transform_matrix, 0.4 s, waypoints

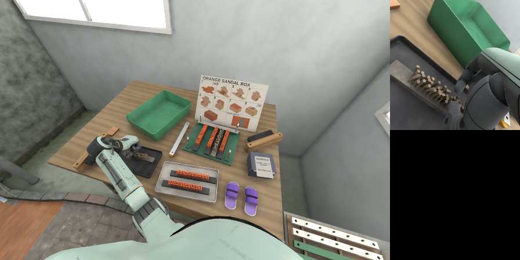R 379 574 43, 6 -8 -99, 98 20 4, 9, tips 22 37 129, 24 76 131, 8 53 80, -13 50 71. Base. Head 28 48. Camera 100 37 784, 59 31 -74, 47 -88 0
matrix: -0.193 0.979 0.060 0.379 0.977 0.198 -0.083 0.574 -0.093 0.042 -0.995 0.043; gripper: 0.009; thumb: 0.022 0.037 0.129; index: 0.024 0.076 0.131; middle: 0.008 0.053 0.080; ring: -0.013 0.050 0.071
base: 0.000 0.000 0.000
head: 0.488 0.837

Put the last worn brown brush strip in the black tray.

matrix: -0.267 0.961 0.067 0.395 0.959 0.272 -0.077 0.555 -0.092 0.044 -0.995 0.112; thumb: 0.022 0.036 0.129; middle: 0.008 0.053 0.088; ring: -0.013 0.049 0.078
